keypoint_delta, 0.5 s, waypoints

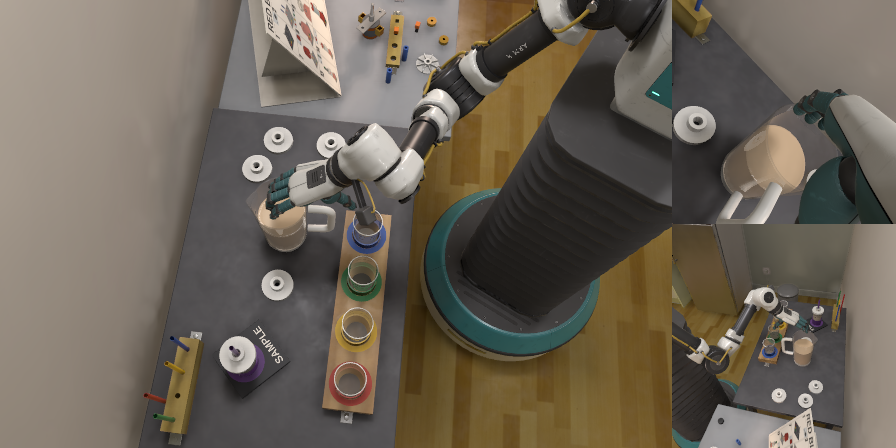R -45 1070 435, 1 100 1, -100 1 -9, 96, tips 15 -28 114, 21 121 115, 4 121 115, -12 122 112, -29 118 91. Base. Camera 1275, 0 93 36, 100 0 0

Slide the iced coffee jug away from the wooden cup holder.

R464499512489501440510499560t500500500i500500500m500500500r500500500l501500500 B500500500
